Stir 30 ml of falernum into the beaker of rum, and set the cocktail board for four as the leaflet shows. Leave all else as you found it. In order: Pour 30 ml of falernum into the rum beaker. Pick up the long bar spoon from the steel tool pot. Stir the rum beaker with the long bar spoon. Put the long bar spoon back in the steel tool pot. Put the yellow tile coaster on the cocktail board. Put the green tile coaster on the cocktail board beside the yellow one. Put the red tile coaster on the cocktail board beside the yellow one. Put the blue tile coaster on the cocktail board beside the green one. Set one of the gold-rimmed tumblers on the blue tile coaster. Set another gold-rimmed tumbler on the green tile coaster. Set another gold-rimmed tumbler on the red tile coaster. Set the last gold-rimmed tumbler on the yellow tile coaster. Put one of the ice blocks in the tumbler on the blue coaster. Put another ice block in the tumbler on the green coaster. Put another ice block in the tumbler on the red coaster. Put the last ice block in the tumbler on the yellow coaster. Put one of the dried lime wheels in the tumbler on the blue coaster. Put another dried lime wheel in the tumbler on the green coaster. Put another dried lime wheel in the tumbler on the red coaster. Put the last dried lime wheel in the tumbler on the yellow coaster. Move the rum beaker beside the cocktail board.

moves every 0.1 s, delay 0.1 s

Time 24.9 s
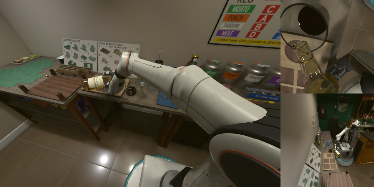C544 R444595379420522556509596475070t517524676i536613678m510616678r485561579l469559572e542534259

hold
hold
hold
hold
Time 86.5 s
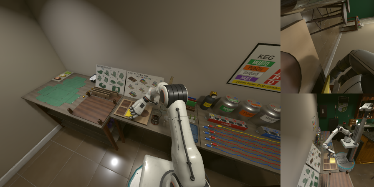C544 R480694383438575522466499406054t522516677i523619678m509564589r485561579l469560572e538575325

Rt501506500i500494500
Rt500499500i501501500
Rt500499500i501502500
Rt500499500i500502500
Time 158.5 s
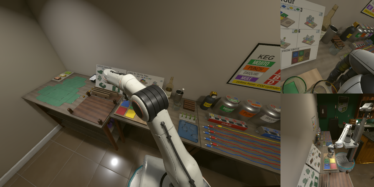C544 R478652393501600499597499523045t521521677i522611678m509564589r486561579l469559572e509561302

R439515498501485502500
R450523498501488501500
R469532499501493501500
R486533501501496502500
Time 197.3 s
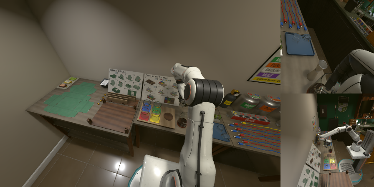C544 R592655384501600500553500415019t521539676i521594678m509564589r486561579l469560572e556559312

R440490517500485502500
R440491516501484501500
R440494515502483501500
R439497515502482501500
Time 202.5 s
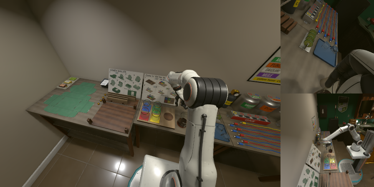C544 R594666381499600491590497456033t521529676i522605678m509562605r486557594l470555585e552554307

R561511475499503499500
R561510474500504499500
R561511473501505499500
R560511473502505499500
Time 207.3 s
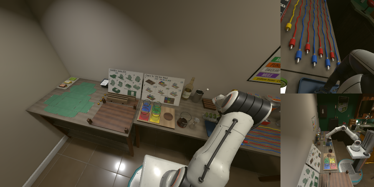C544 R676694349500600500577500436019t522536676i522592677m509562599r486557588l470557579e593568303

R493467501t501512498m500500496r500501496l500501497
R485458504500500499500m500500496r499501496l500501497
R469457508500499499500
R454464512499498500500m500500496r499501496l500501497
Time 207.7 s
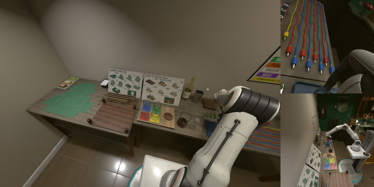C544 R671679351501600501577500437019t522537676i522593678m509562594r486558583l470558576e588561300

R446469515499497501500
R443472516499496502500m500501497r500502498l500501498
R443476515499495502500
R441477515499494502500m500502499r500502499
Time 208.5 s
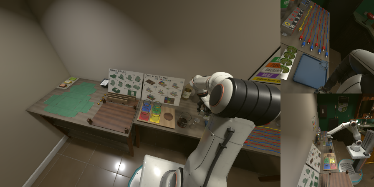C544 R623657363501600500587500450020t522537676i522593678m509564589r486560580l469559573e562544290

R438488511499488502500
R437490511499487502500
R436493511499486502500
R436494511500486502500
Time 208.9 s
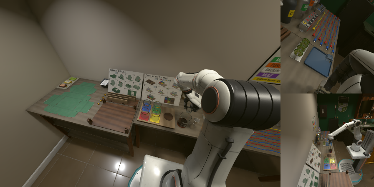C544 R597653368500600499594499467020t522537676i522593678m509564589r486560580l469559573e552540285

R436494510500485502500
R437495509500484502500
R436495509500482502500
R437496509500482502500
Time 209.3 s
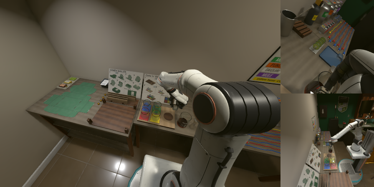C544 R569650372500600499599499490020t522537676i522593678m509564589r486560580l469559573e545539281

R437496508501482502500
R437496508501481502500
R437497507501481502500
R437499507502481502500
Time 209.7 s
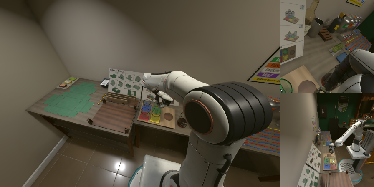C544 R542649376501600499598500518020t522537676i522593678m509564589r486560580l469559573e539538278

R438502507502480502500
R440506506501480502500
R453518505500483501500
R470528503499488500500
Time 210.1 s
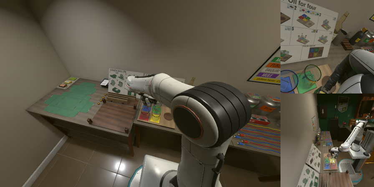C544 R516651379501600501590499544020t522537676i522593678m509564589r486560580l469559573e533539278

R487527501499493501500
R496519499
R500509499
R501503499
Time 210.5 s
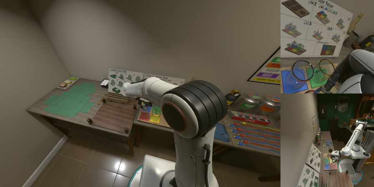C544 R510661379501600499585500552020t522537676i522593678m509564589r486560580l469559573e528541282

hold
hold
hold
hold
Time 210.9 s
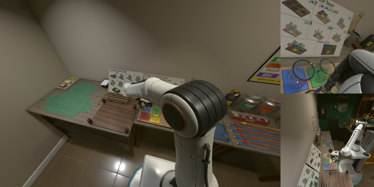C544 R510661379500600500585500552020t522537676i522593678m509564589r486560580l469559573e528541283

hold
R502499499
hold
hold
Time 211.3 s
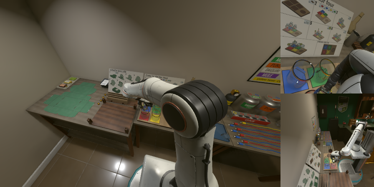C544 R511662379500600500585500552020t522537676i522593678m509564589r486560580l469559573e528541283

hold
R502505498
R502512498
R503519499
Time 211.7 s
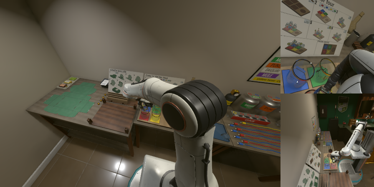C544 R511663379500600500585500552020t522537676i522593678m509564589r486560580l469559573e528541283

R502522499
R502518499
R501512499
hold
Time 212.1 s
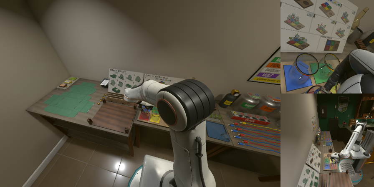C544 R511672379500600499585500552020t522537676i522593678m509564589r486560580l469559573e526544287

hold
R501499499t502512497i501489498
hold
Rt502509498i501492498
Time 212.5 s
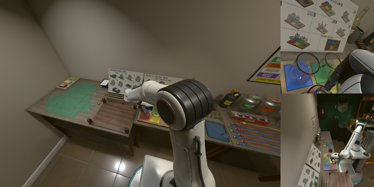C544 R511673379500600500585500552020t522537676i521593678m509564589r486560580l469559573e526544287

Rt500502500i501497499
Rt499499500i501500499
Rt499498500i500501500
Rt499498500i500501500
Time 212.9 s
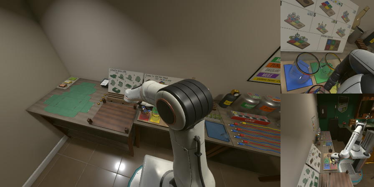C544 R511673379500600500585500552021t522536676i522594677m509564589r486560580l469559573e526544287

Rt500494500i500507500m500499505r500498503l500499502
Rt500493500i500509500m500498510r500499505l500500505
Rm500497511r500499505l500498505
Rm500499510r500498509l501497508
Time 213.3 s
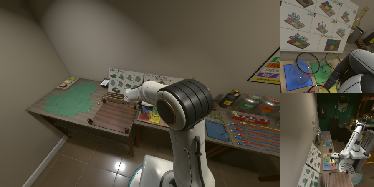C544 R511673379500600500585500552030t522530676i522602678m509562596r486559584l469559576e526544287

Rr500498507l502497505
R501498499m500501504r500499507l501498504
R501489499r500500503l501500503
R503479498r500500502
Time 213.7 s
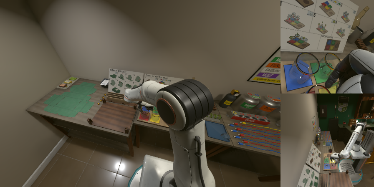C544 R512672379500600500585500552033t522529676i522604678m509562604r486557592l470555582e526544287

R514469495500502502500r500500501
R528466491500504503500
R546475487499507502500
R559487483498510501500
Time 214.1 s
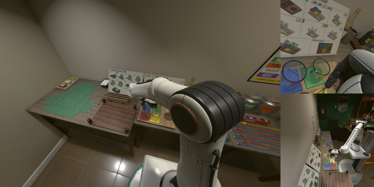C544 R519660377497600500587502549033t522529676i522604678m509562605r486557593l470556584e532540280

R565496481497511500500
R564499480497510500500
R565502479497511499500t499500500
R566502479497511499500
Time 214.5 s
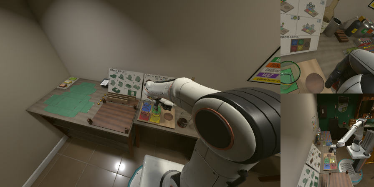C544 R546658369495600497594506535033t522529676i522604678m509562605r486557594l470556584e541536272

R566502479498511498500
R564502479499511498500
R564503478499510498500
R565504477499510498500
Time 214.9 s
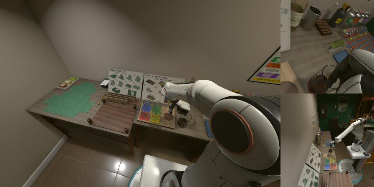C544 R571659362494600495598507521033t521529676i522604678m509562605r486557594l470556584e546535267

R565504477500510497500
R564504477500509496500
R564507477500508496500
R563509477500507497500
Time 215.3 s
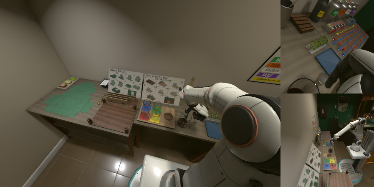C544 R602661351495600495600506506033t521529676i522604678m509562605r486557594l470556584e550535266

R562512478500507497500
R562515479500506496500
R561517479500504496500
R562518478500503496500
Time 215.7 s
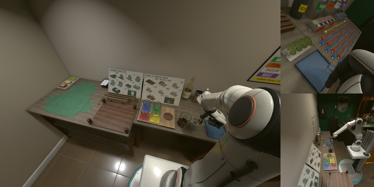C544 R629667343496600496600504497033t521529676i522604678m509562605r486557594l470556584e557536270

R561519478501503496500
R559519479502503497500
R554517479502502497500
R547514482502501497500
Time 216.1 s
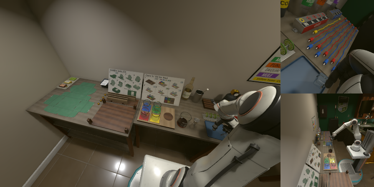C544 R655675334497600498600503493033t521529676i522604678m509562605r486557594l470556584e570540276

R534510487502500497500
R522506492
R510502496
hold
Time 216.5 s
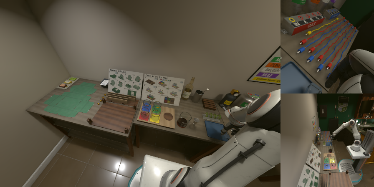C544 R668679329498600500600502493033t521529676i522604678m509562605r486557594l470556584e578544278

R499500500500500498500
R499500500
hold
hold
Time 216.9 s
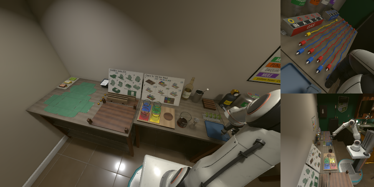C544 R669679329500600500600500493033t521529676i522604678m509562605r486557594l470556584e579544278

hold
hold
R498499500
hold
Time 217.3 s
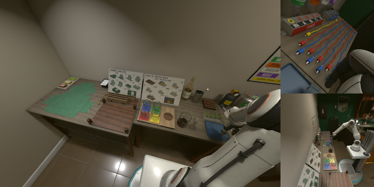C544 R669679329500600500600500493033t521529676i522604678m509562605r486557594l470556584e579544278

hold
hold
R506506501500502500500
R512514503500504500500
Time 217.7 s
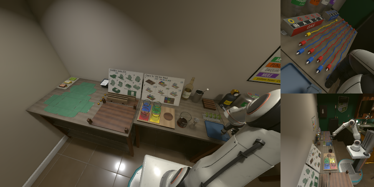C544 R669679330500600500600500493033t521529676i522604678m509562605r486557594l470556584e579544278

R516524504500504500500
R515530504500504500500
R509528503
R503519501501501499500
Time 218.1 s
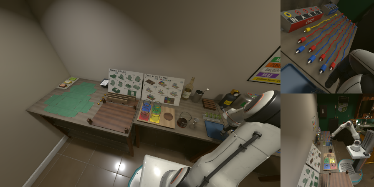C544 R675691331499600499599501487033t521529676i522604678m509562605r486557594l470556584e587551284

R500508499
hold
R499499499
hold
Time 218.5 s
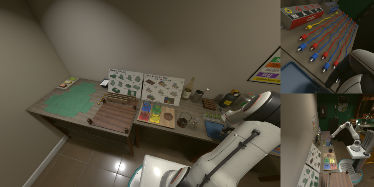C544 R676694332500600500599500487033t521529676i522604678m509562605r486557594l470556584e590554286

Rt500502500i499499500
Rt500504500i499496500
hold
Rt500504500i500496500
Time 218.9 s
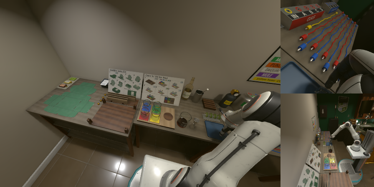C544 R676695332500600500599500487029t521531676i521602678m509562605r486557594l470556584e590554286

Rt500503500i500496500
Rt500503500i500496500
Rt500503500i500496500
Rt500503500i500496500
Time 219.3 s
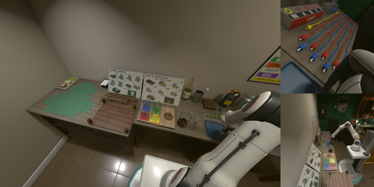C544 R676694332500600500599500487024t521535676i521598678m509562605r486557594l470556584e590553286

Rt500503500i500496500
Rt500503500i500496500
Rt500501500i500498500
Rt501506499i501494499m500500498r500500498l500500498
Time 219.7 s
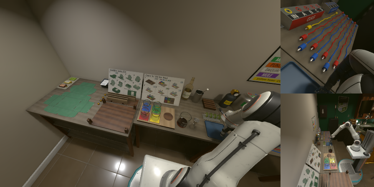C544 R676694332500600500599500487021t521537677i521595678m509562605r486557594l470556584e590553286

Rt501510498i502489497m500500495r500500496l501500496
Rt501511498i502488497r500500496
R499498500t501513497i501487497m500500495r500500496l501501496
R499490500i501489497m500500496r500500496l501501496
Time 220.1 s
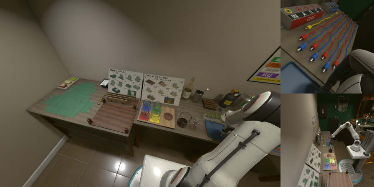C544 R676694332500600500599500487019t522537676i522594678m509562600r486557590l470556581e590554286

R498479500m500500496r500500496
R492465501500501499500m500500496r500501496l500501497
R483457505i501488497m500500496r500501496l500501497
R468457511m500500496r499501496l500501497
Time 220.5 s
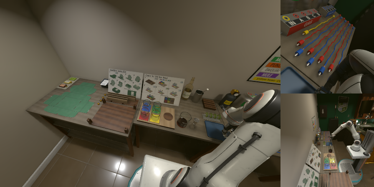C544 R674686332501600500599500486019t522538676i522594678m510562596r486557585l470557577e585550283

R453463515499499500500m500500496r499501496l500501497
R444469518499498500500
R442472519499496501500m500501497r500502498l500501498
R441476520499494502500
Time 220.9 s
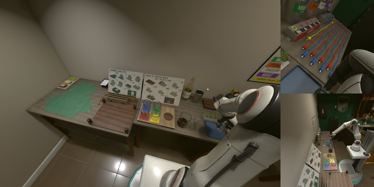C544 R657670338503600500599497487019t522538676i521594678m510562591r486558581l469558573e570541277

R442479519500493503500
R441480519500492503500m500501500r499502499
R440482519500491502500
R438484520500489502500
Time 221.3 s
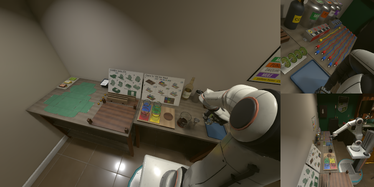C544 R632660346502600500600498496019t522538676i521594678m510563589r486560580l469559572e557536269

R439488519499487503500
R438490519499486503500
R438492519500485503500
R438492518500484503500
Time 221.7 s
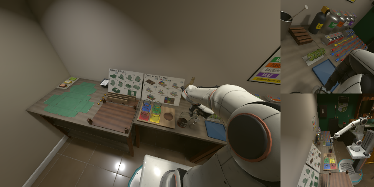C544 R605654354502600500599498514020t522538676i521594678m510564589r485561579l469559572e549534261

R437493518500483503500
R437494518500483503500
R437495518501483502500
R436495518501482502500
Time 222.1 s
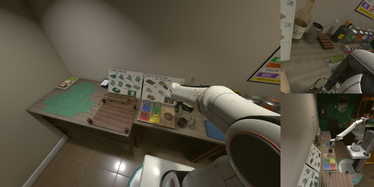C544 R578651362501600500593499537020t522538676i521594678m510564589r485561579l469559572e547534257

R437496516501482503500
R437499516501482503500
R439504516501482502500
R452516512499485501500
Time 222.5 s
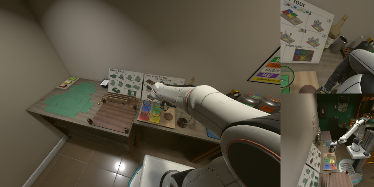C544 R548650370501600501578498562020t522538676i521594678m510564589r485561579l469559572e545534257

R468527508498489501500
R484527504499494501500t499512497
R495520501
R500510499501499502500
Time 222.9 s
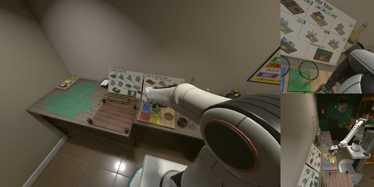C544 R536660372502600499569499572020t521538676i521594678m510564589r485561579l469559572e542535266

hold
hold
hold
hold
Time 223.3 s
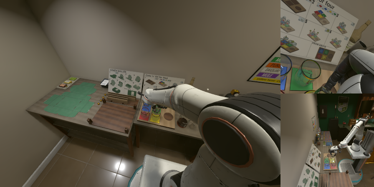C544 R536662372500600500569500572020t520538676i521594678m510564589r485561579l469559572e541535267

R501499499
R502499499
Rt502512498
hold
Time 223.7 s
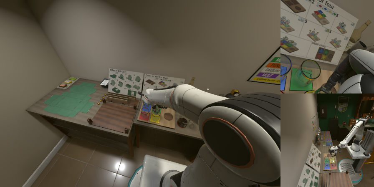C544 R536662372500600500569500572020t520538676i521594678m510564589r485561579l469559572e542535267

hold
R500505499
R499512499
R499519499
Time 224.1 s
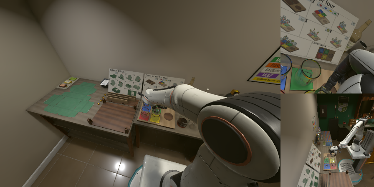C544 R536664372500600500569500572020t521538677i521594678m510564589r485561579l469559572e541535267

R500521499
R501518499
R501511499
R501504499
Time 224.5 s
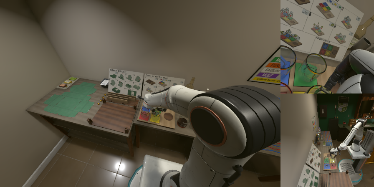C544 R536671372500600499569500573020t521538677i521594678m510564589r485561579l469559572e540537273

hold
hold
R500500499t501509498i502491498
Rt500503499i500497499
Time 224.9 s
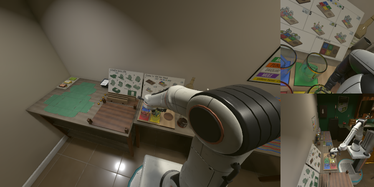C544 R536673372500600500569500572020t521538677i521594678m510564589r485561579l469559572e539537274

Rt500499500i500501500
Rt500499500i500501500
Rt500498500i500502500
Rt500495500i500505500m500499505r500498503l501498503
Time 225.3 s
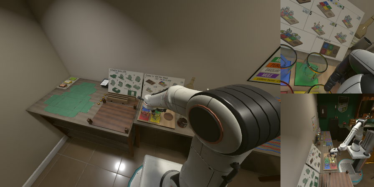C544 R536673372500600500569500572021t521537676i521595678m510564589r485561579l469559572e539537274

R501499499i500505500m499499508r500499505l500498505
Ri500504500m499499508r501496507l501496506
R501498499m499500509r500498508l501498507
R501490499m500500503r500500506l501500505
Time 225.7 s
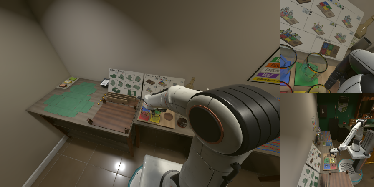C544 R536673372500600500569500572028t521532676i521600678m509562596r486559584l469557577e539537274

R501481499m500500503r500501505l501500505
R501478500m500500503r500500503
R501482499m500499505r500500503
R500489500m500500503r500499502l500500501
